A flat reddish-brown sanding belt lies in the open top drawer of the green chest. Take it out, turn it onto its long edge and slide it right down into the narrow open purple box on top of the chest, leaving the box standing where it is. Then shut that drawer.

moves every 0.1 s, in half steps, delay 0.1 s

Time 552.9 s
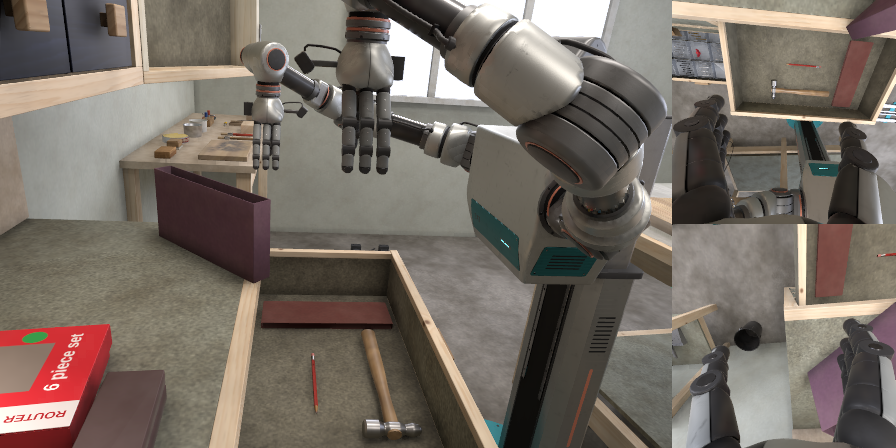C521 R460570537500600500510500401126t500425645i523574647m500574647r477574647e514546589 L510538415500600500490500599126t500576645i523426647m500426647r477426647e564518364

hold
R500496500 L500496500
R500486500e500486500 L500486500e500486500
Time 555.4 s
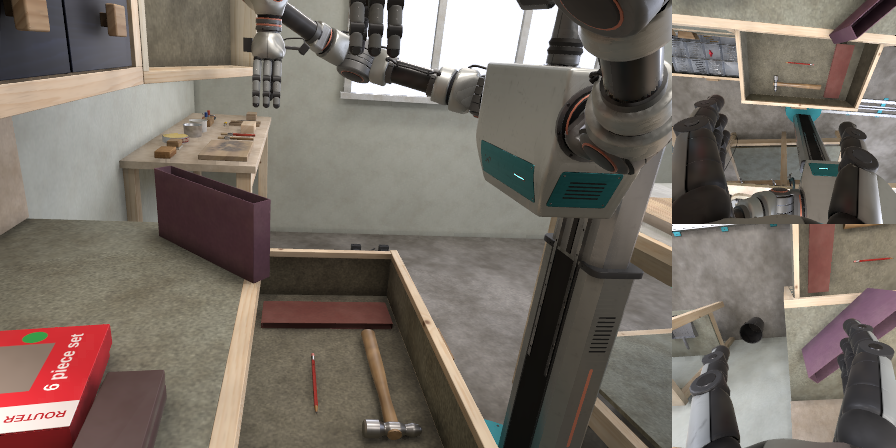C521 R459533537500600500510500401126t500425645i523574647m500574647r477574647e514510589 L510501415500600500490500599126t500576645i523426647m500426647r477426647e564481364

R515538481t500505500i500495500m500495500r500495500e502504513 L502506517500506500500t500492500i500508500m500508500r500508500e503490504
R519558472e505504516 L501508521500508500500t500488500i500512500m500512500r500512500e507482508
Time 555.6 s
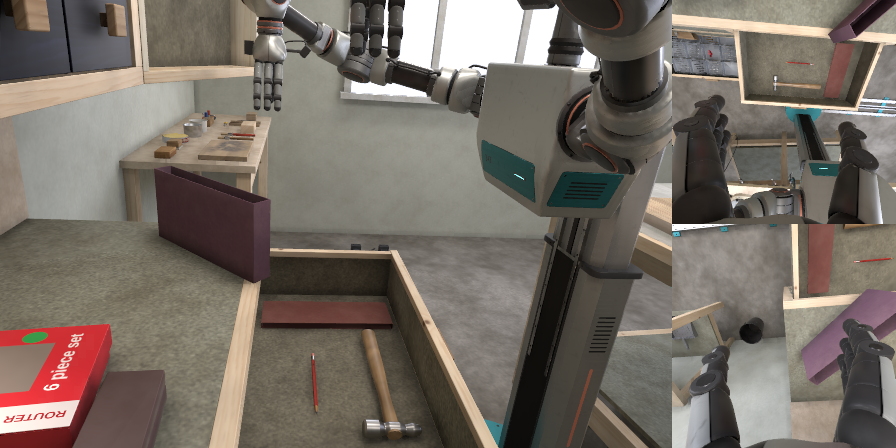C521 R461536535500600500510500401126t500426645i523572647m500572647r477572647e514510589 L511502416500600500491500600126t500574645i523428647m500428647r477428647e564481364

R526572464t500504500i500496500m500496500r500496500e504504513 L502510526500508500500t500489500i500511500m500511500r500511500e507480508
R530580459t500502501i500499500m500499500r500499500e500518509 L504512531500508500500t500491500i500511500m500511500r500511500e505480512
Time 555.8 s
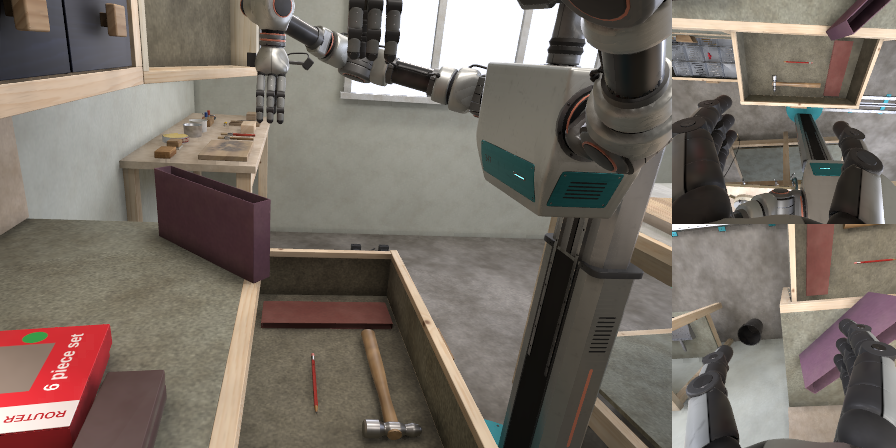C521 R463544532500600501510501401121t500429645i523569647m500569647r477569647e515510591 L511503419500600500494500600113t500567645i523436647m500436647r477436647e564479365

R529584457t500510502i500495501m500495501r500495501 L503514533500510500500t500493500i500511500m500511500r500511500e504480513
R530588455t500501500i500501500m500501500r500501500 L503516538500514500500t500494500i500511500m500511500r500511500e502482514
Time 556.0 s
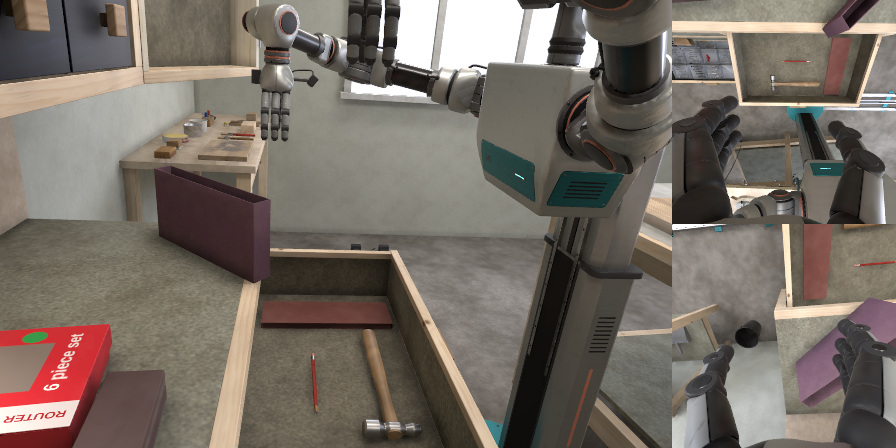C521 R467553527500600501510501400119t500430646i523568647m500568647r477568647e515512592 L511504422500600500498500600102t500562646i523442647m500442647r477442647e565477366

R530588455t500507502i500496501m500496501r500496501 L503516542502514501500t500494500i500511500m500511500r500511500e494488515
R530588455t500497498i500501499m500501499r500501499 L505516543502514501500t500493500i500511500m500511500r500511500e488494514
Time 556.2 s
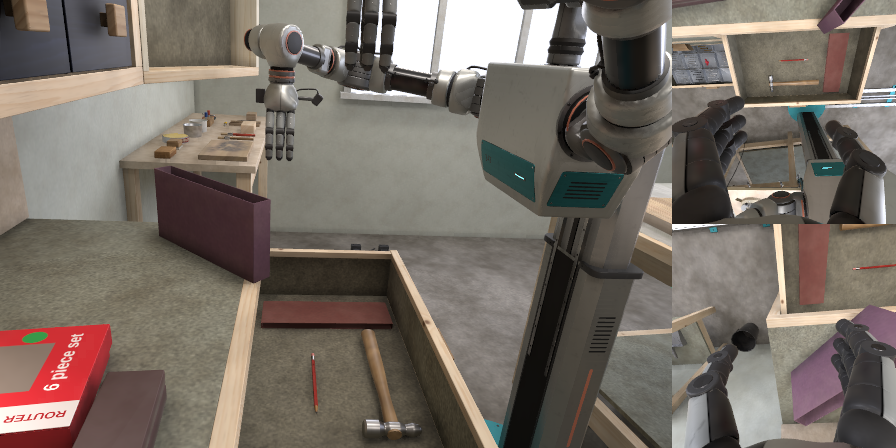C521 R470563522500600501510501400114t500434646i523567647m500567647r477567647e514517591 L512506427500600499504501600092t500558646i523449647m500449647r477449647e565475368

R532586456t500503500i500498500m500498500r500498500 L505518543500516500500t500492499i500511500m500511500r500511500
R532586456t500496498i500502499m500502499r500502499 L504520545500516500500t500491499i500511500m500511500r500511500
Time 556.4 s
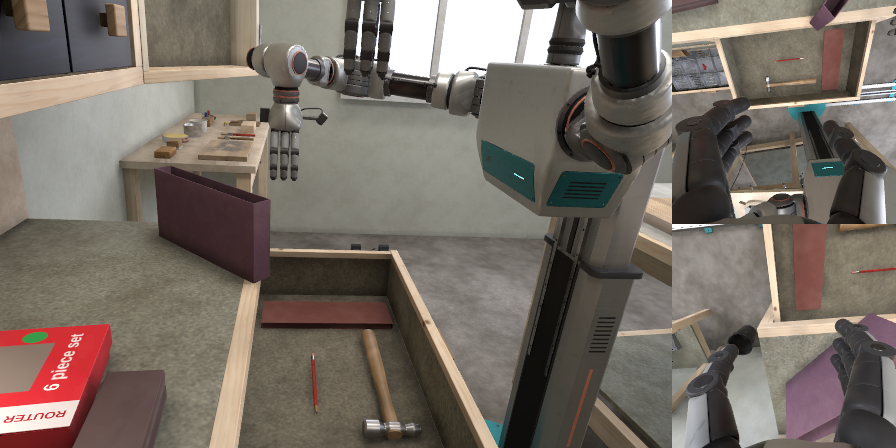C521 R473573517500600500510500401113t500435646i523565647m500565647r477565647e513522590 L512508432500600500509500600082t500555646i523455647m500456647r477456647e564474370

R530588455 L504518545502514501500t500490500i500512500m500512500r500512500
R530588455 L504516540503514499500t500490500i500512500m500512500r500512500
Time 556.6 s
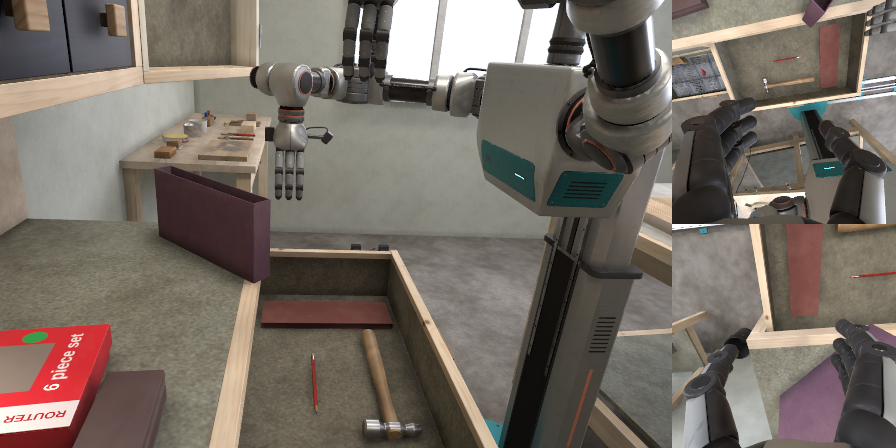C521 R477582512500600500510500400114t500434646i523566647m500566647r477566647e512526588 L512510437500600500515501599070t500550645i523462647m500462647r477462647e561474372

R531586458e496558473 L504516536501512498500t500490500i500505500m500505500r500505500
R530586455e497554471 L503514533500510500500t500490500i500506500m500506500r500506500
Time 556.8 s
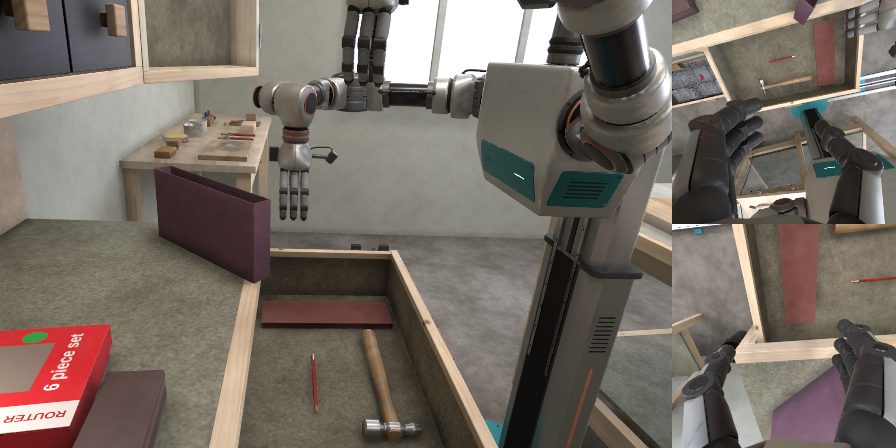C521 R480592507500600500510500400117t500432645i523567647m500567647r477567647e511532584 L513512441500600500520500598058t500545645i523469647m500469647r477469647e559474374

R529586457e499550468 L502512530500510500500t500489500
R527578462e500542470 L503510524500508500500t500488500
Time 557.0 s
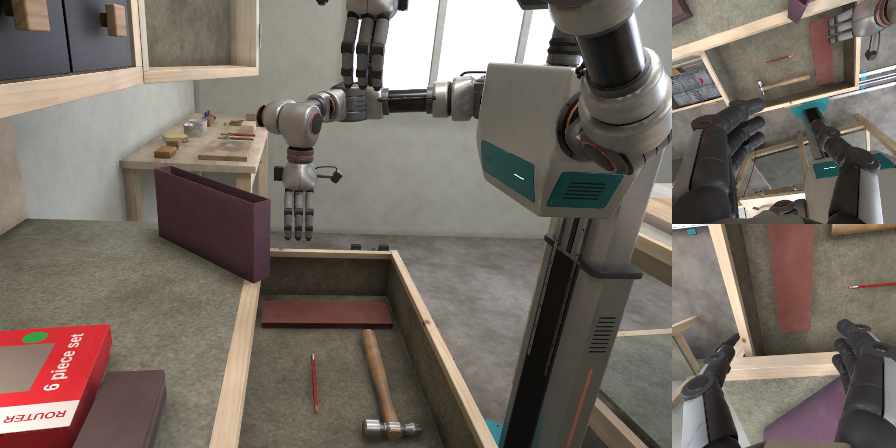C521 R484602502500600500510500400117t500431645i523567647m500567647r477567647e511538581 L513514445500600500524500597051t500539645i523471647m500471647r477471647e557474376

R524568467e500534473 L503508520502506501500t500494499i500504499m500504499r500504499
R515554481e502530483 L502506514502506501500t500498500i500500499m500500499r500500499
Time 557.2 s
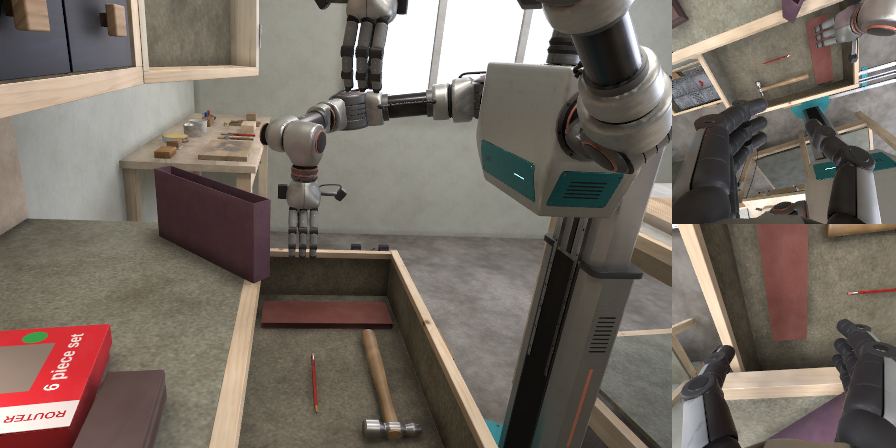C521 R487611498500600500510500400118t500431645i523567647m500567647r477567647e511543577 L513515447500600500527500596042t500533645i523473647m500473647r477473647e556474378

R505538491 L501504512500504500500t500498500i500501500m500501500r500501500
R501520498 Lt500497500i500499500m500499500r500499500
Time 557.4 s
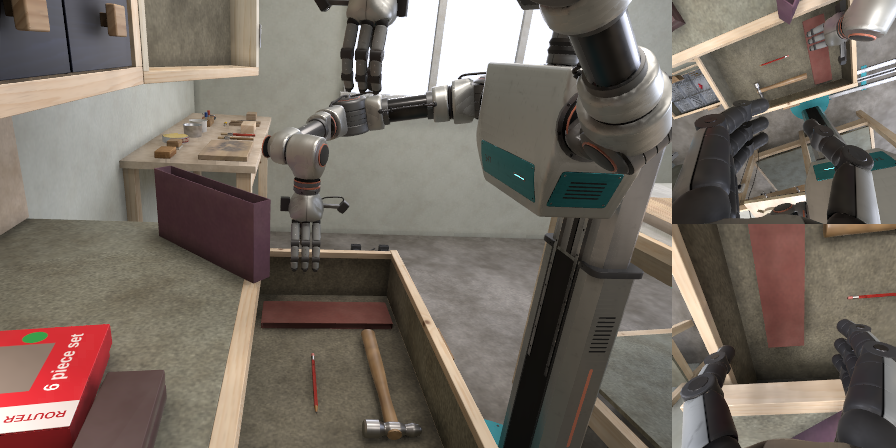C521 R488616496500600500510500400118t500431645i523567647m500567647r477567647e511546575 L514516449500600500529500596040t500532645i523474646m500474646r477474646e555474378

L501502503
hold
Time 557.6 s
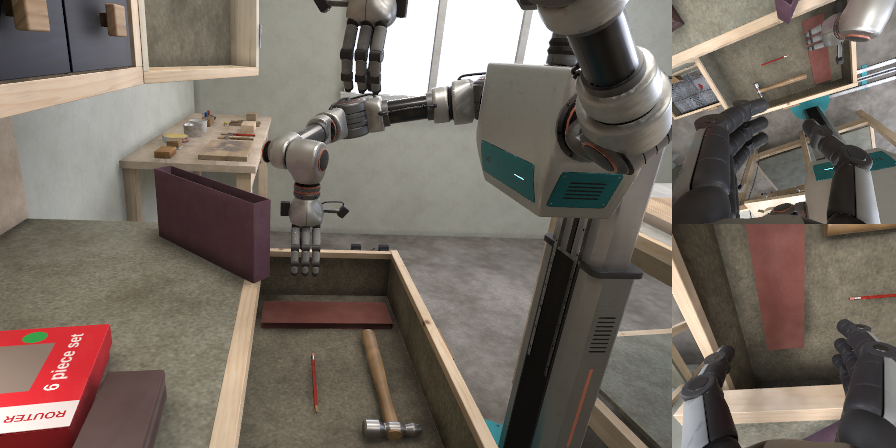C521 R488618496500600500510500400118t500431645i523567647m500567647r477567647e511548574 L514516450500600500529500596039t500530645i523474646m500474646r477474646e555474379

hold
R500522500
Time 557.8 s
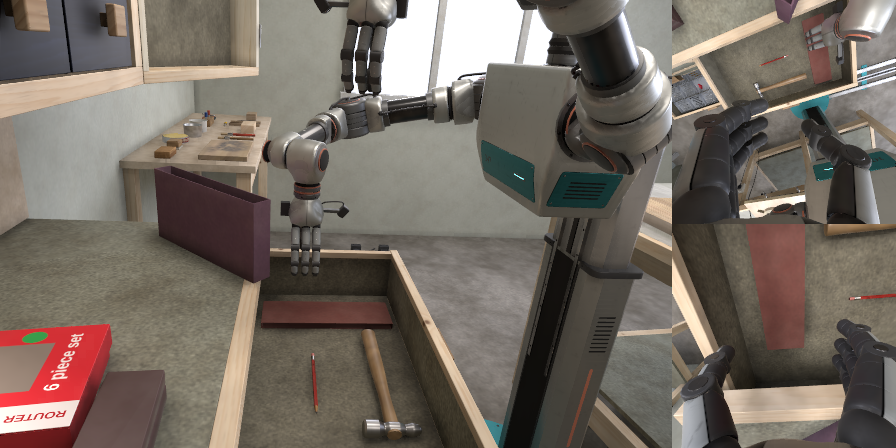C521 R488618496500600500510500401118t500431645i523567647m500567647r477567647e511548575 L514516450500600500529500596038t500529645i523473646m500473646r477473646e554474379

R499550502
R499574502
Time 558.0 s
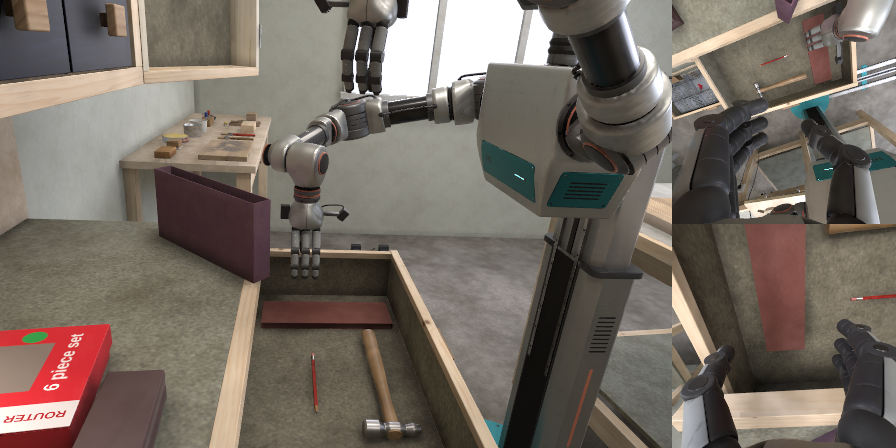C521 R488621496500600500510500401118t500431645i523567647m500567647r477567647e511549574 L514516449500600500529500596038t500529645i523473646m500473646r477473646e555474379

R498588499
R500598500
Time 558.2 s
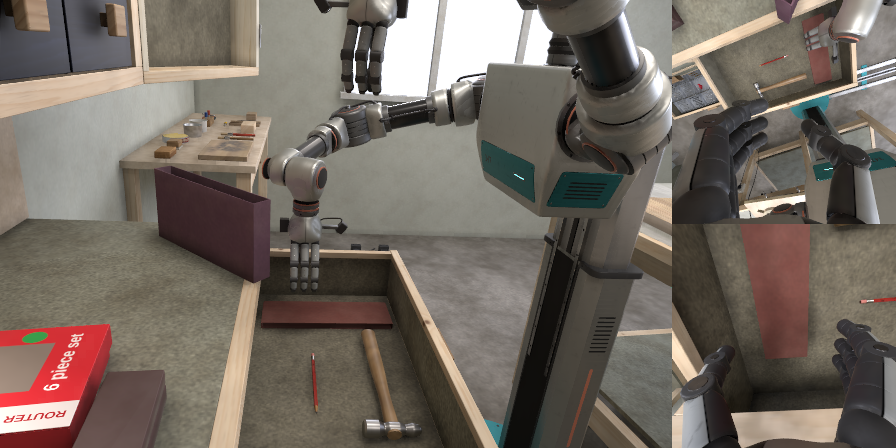C521 R488631496500600500510500401118t500431645i523567647m500567647r477567647e512553573 L514516450500600500529500596038t500529645i523473646m500473646r477473646e555474379

R500596500
R500582500
